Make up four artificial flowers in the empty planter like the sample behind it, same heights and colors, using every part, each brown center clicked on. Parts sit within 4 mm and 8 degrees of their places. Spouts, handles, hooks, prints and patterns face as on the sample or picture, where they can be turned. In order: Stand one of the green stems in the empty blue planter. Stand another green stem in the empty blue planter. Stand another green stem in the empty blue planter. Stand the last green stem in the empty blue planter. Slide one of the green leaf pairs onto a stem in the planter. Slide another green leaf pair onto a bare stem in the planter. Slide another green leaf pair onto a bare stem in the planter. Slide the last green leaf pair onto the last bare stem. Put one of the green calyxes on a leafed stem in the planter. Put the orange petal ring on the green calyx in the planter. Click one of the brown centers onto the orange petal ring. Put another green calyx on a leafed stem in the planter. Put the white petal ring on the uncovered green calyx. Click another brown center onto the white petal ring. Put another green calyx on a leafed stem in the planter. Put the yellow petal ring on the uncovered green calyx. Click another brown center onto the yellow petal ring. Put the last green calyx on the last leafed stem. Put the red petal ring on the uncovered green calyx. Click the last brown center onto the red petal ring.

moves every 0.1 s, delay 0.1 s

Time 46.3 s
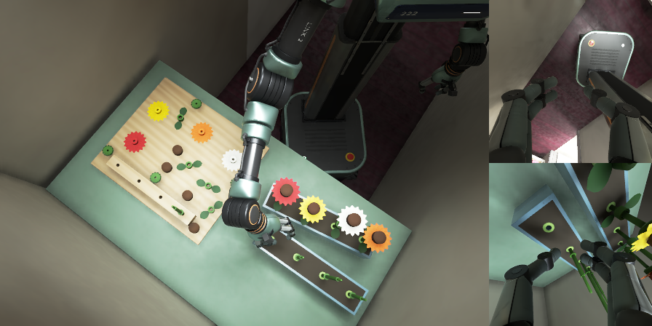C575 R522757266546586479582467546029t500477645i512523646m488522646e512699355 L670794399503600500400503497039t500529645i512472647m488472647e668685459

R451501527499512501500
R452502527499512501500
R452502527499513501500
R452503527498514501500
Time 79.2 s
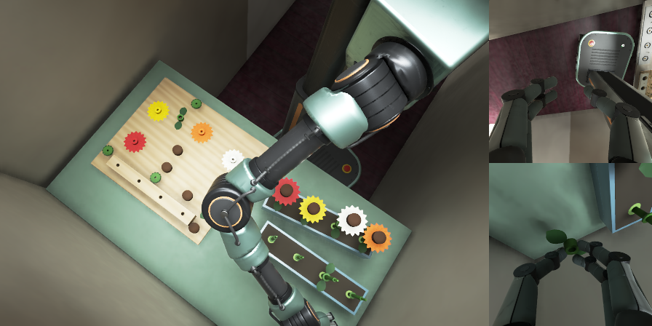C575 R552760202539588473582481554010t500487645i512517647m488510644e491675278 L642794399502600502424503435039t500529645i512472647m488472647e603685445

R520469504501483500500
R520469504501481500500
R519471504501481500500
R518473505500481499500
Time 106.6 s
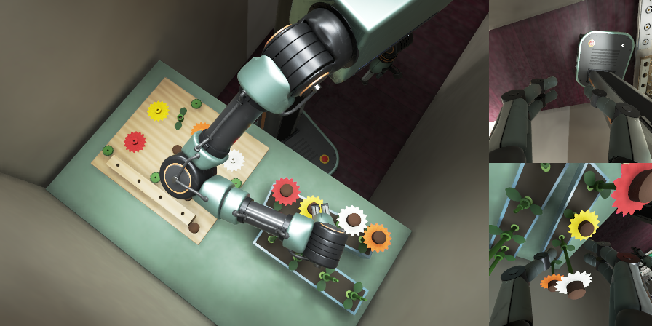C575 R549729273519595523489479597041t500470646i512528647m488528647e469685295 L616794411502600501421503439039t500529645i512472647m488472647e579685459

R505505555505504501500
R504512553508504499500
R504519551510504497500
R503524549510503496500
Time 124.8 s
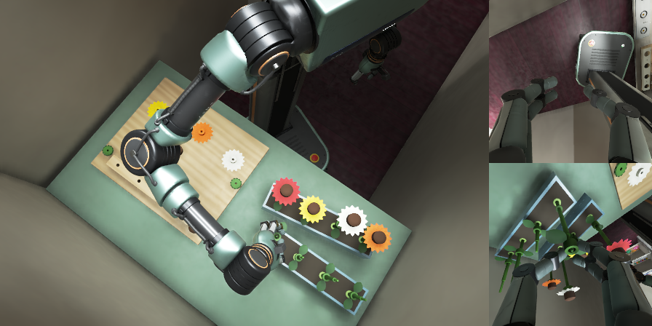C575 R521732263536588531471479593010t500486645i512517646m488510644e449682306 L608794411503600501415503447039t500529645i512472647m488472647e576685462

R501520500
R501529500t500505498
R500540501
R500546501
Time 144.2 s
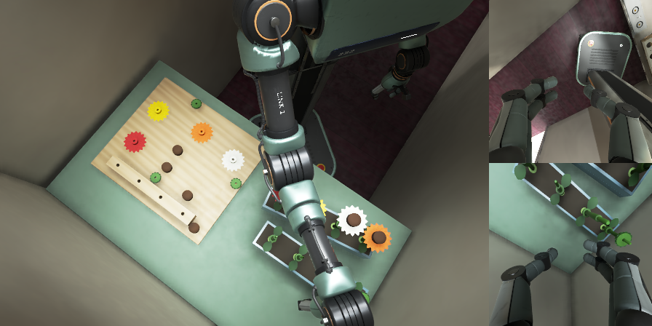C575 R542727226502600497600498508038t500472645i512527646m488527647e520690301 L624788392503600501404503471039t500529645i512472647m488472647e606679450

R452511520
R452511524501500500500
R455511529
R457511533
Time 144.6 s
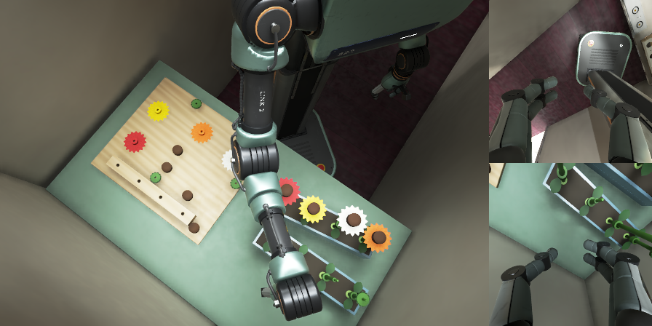C575 R522731233502600498600498508038t500472645i512527646m488527647e502697308 L624788392503600501404503471039t500529645i512472647m488472647e606679450

R462511536
R465510539
R468510544
R472510546501500501500
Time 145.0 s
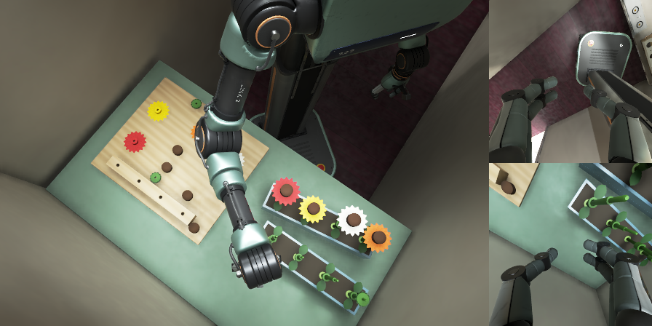C575 R505736248502600498600498508038t500472645i512527646m488527647e480700322 L624788392503600501404503471039t500529645i512472647m488472647e606679450

R476510548
R480510549
R484510550
R487509549
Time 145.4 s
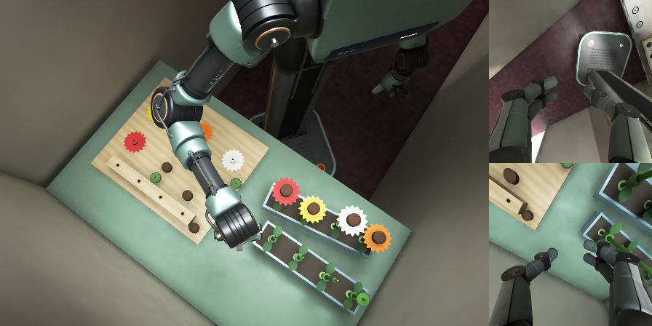C575 R494739268501600498600500507038t500472645i512527646m488527647e456691338 L624788392503600501404503471039t500529645i512472647m488472647e606679450

R491508542
R495506532
R499504517501500499500
R500502506
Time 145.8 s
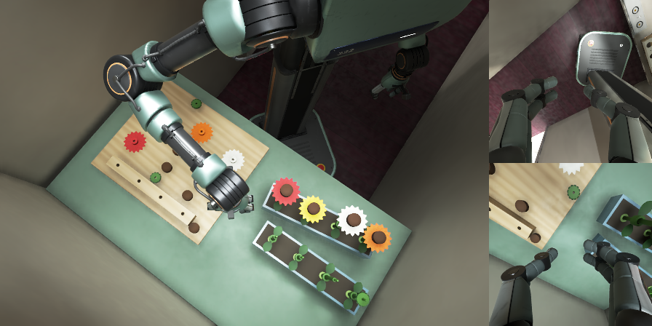C575 R490742286501600498600499508038t500472645i512527646m488527647e438671345 L623788392503600500404503471039t500529645i512472647m488472647e606679450

hold
hold
hold
hold
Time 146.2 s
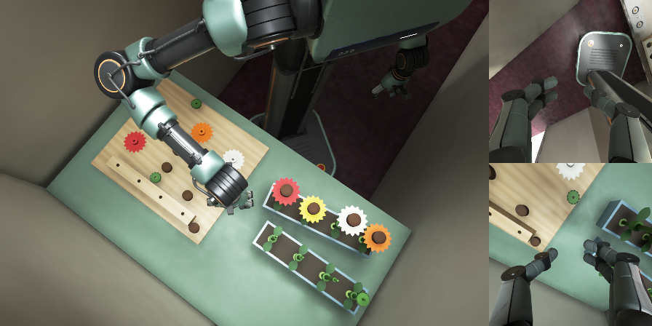C575 R490743287502600499600499508038t500472645i512527646m488527647e436668345 L624788392503600500404503471039t500529645i512472647m488472647e606679450

R501501499
hold
hold
hold
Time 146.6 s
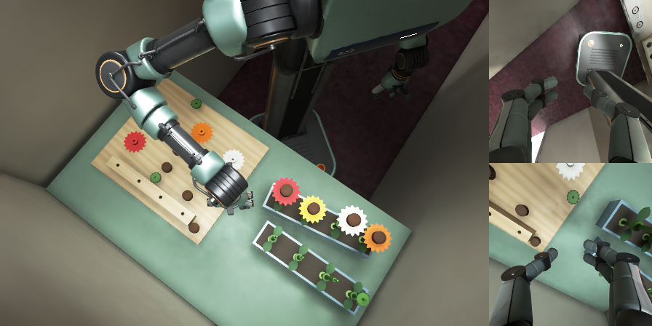C575 R490743287502600499600499508038t500472645i512527646m488527647e437669345 L624788392503600500404503471039t500529645i512472647m488472647e606679450

B499500495
B497502482
B494504464
B492506448
B491507438
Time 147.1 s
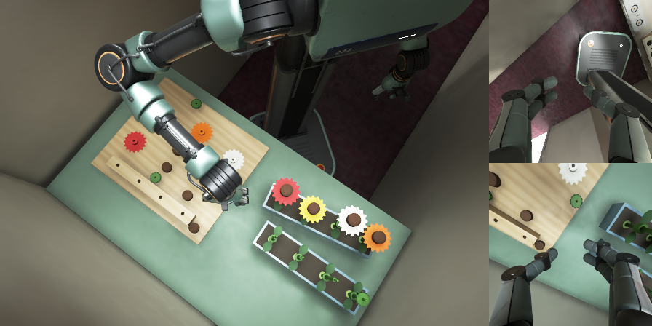C575 R485743291501600499600499503038t500472645i512527646m488527647e435669352 L624788390503600501403503475039t500529645i512472647m488472647e609679449

B491508438
B492506446
B493504459
B496502477
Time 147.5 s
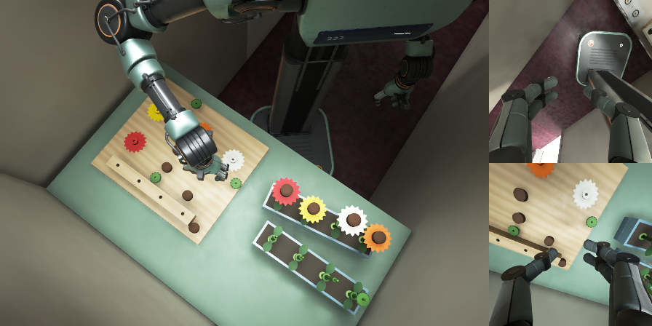C575 R472742311501600498599498485038t500472645i512527646m488527647e433669379 L626788383503600500400503492039t500529645i512472647m488472647e621679443

hold
hold
R500502500 B500500500
R499508507
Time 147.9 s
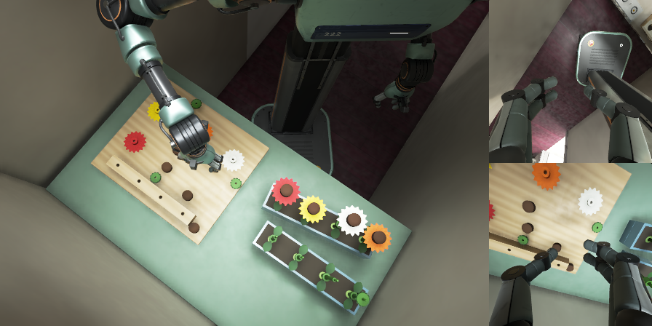C575 R469743315501600498598498481038t500472645i512527646m488527647e433669385 L625788382503600500400503497039t500529645i512472647m488472647e624679442

R498515517
R496525528
R495532536
R494537540
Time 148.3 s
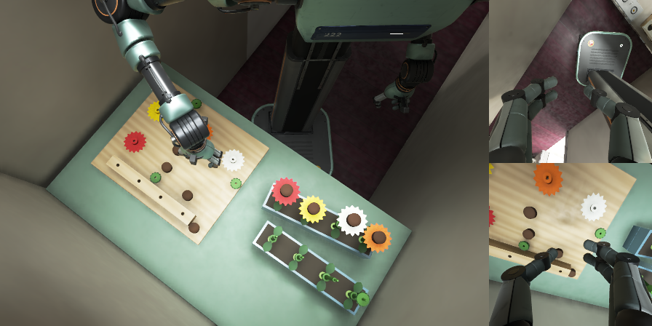C575 R468748322501600498598499481038t500472645i512527646m488527647e431665388 L626788382503600500400503497039t500529645i512472647m488472647e624679442

R494536539501500500500
R494536539
R493537540
R494535538
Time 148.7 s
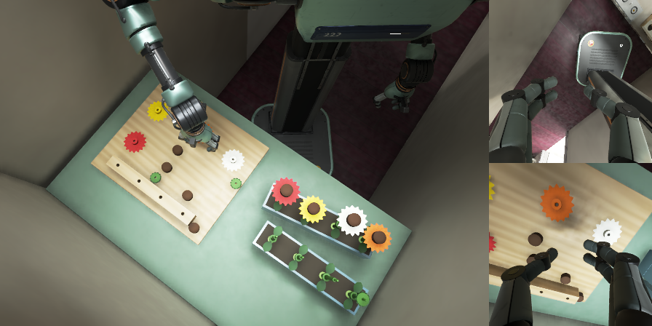C575 R465763338501600499598499481038t500472645i512527646m488527647e434664399 L626788382503600500400503497039t500529645i512472647m488472647e624679442

R495531534
R496523525
R497515516
R499508508
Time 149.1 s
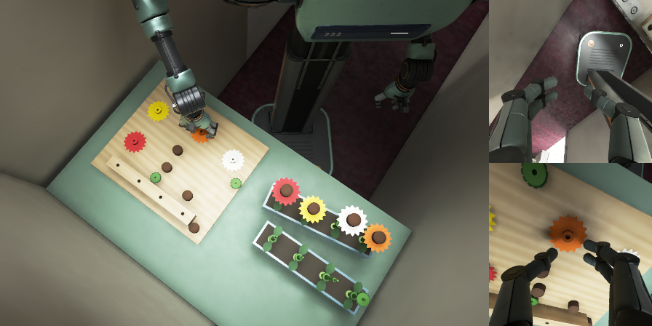C575 R463776353501600499598499481038t500472645i512527646m488527647e441668410 L626788382503600500400503497039t500529645i512472647m488472647e624679442

R500505504
hold
hold
hold
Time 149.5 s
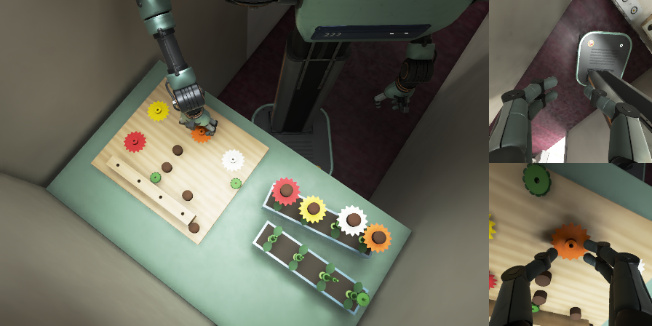C575 R462778355501600499598499481038t500472645i512527646m488527647e442668412 L626788382503600500400503497039t500529645i512472647m488472647e624679442

hold
hold
R500501499
hold
R501501499
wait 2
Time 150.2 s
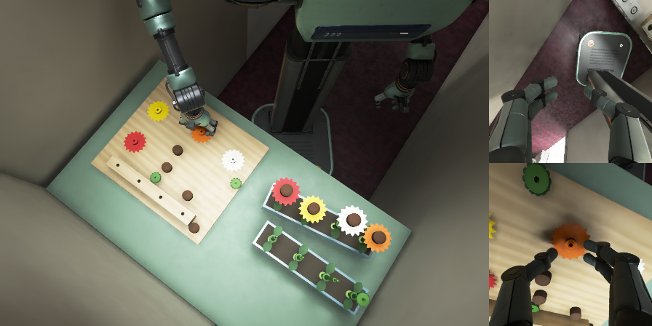C575 R462778355501600499598499481038t500472645i512527646m488527647e442668412 L626788382503600500400503497039t500529645i512472647m488472647e624679442

R500509500t500504500i500496500m500496500
R500517501m500495500
R500518501t500505500i500495500m500495500
R501512500t500504500i500496500m500495500
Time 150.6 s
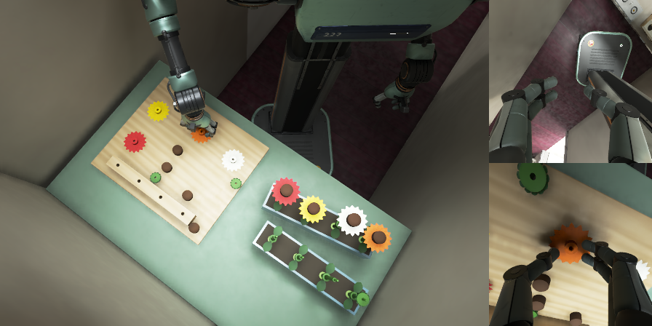C575 R462782355501600500598499481032t500475645i512524646m488524647e446672414 L626788382503600500400503497039t500529645i512472647m488472647e624679442

R501506499t500504500i500496500m500495500
R500503500501500500500t500504500i500496500m500495500
Rt500504500i500496500m500495500
Rt500504500i500496500m500495500
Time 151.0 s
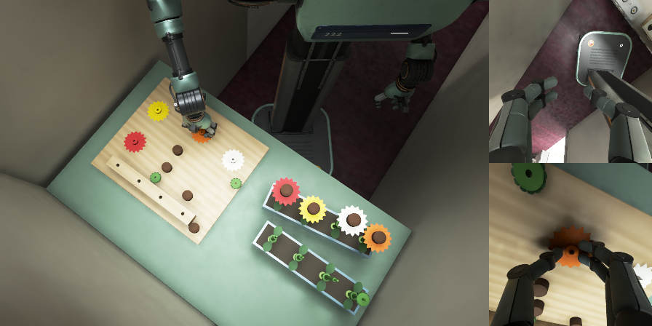C575 R462784355501600500598499481022t500480645i512520646m488518647e449675415 L626788382503600500400503497039t500529645i512472647m488472647e624679442

Rt500504500i500496500m500495500
Rt500504500i500496500m500495500
R500502500500500500500t500504500i500495500m500498500
Rt500501500i500499500
R500503500t500505498i500496498m500496498
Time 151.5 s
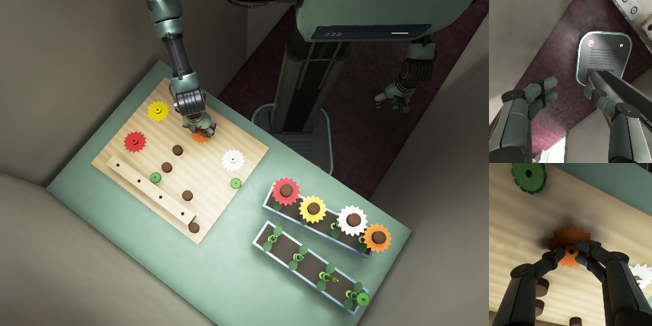C575 R462784355501600500598499481014t500483645i512516647m488514647e449675415 L626788382503600500400503497039t500529645i512472647m488472647e624679442

Rt500509496i500493497m500493497
R500501500t500510496m500492497
R500491500i500492497m500492497
R501480498
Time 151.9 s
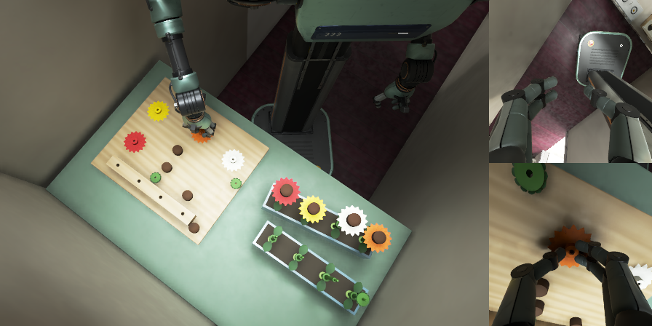C575 R462783355501600500598499481012t500485645i512515646m488513646e449675415 L626788382503600500400503497039t500529645i512472647m488472647e624679442

R504472488
R507470475
R511470463499499500500
R513473457
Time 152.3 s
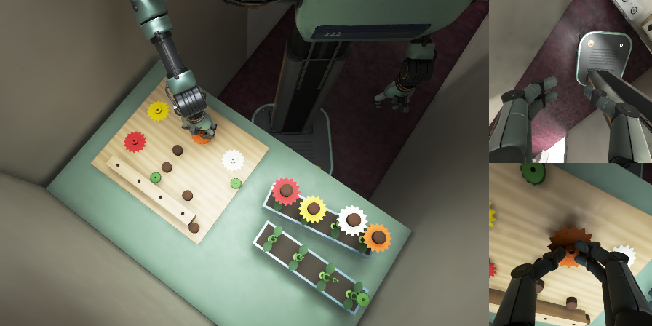C575 R464771348501600500598499482012t500485645i512514646m488513646e439667409 L626788382503600500400503497039t500529645i512472647m488472647e624679442

R515476453
R516478451
R517480451
R517482452500499500500
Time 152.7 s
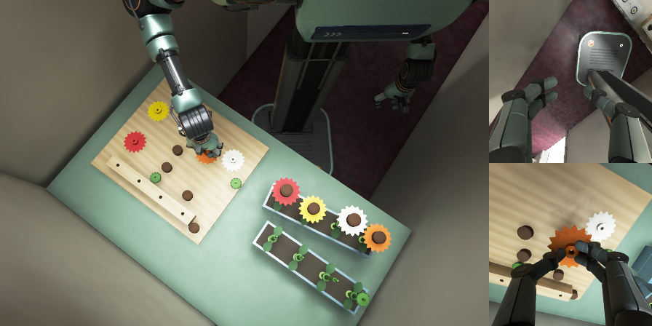C575 R470761328501600499598499482012t500485645i512514646m488513646e442677401 L626788382503600500400503497039t500529645i512472647m488472647e624679442

R518483451
R518483451
R518484451
R519484450499499501500
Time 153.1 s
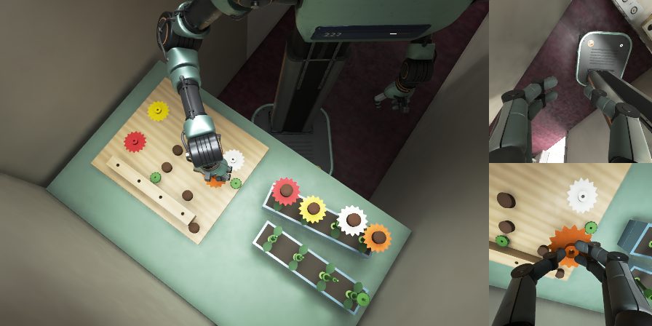C575 R478753308501600499599499483012t500485645i512514646m488513646e458696388 L626788382503600500400503497039t500529645i512472647m488472647e624679442

R520485451
R521485451
R521485452
R522485452500500500500
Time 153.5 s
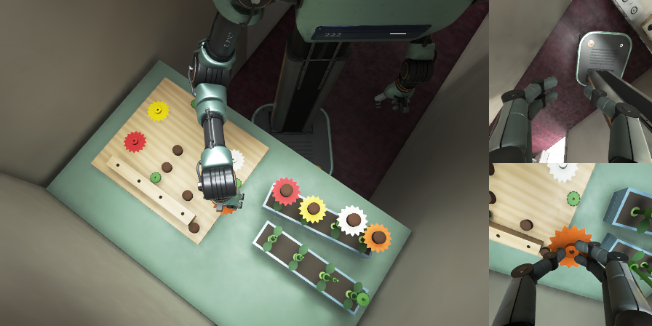C575 R486746287501600499599499484012t500485645i512514646m488513646e477707367 L626788381503600500400503497039t500529645i512472647m488472647e624679442

R523485451500499500500
R524486452
R524485453
R525485453
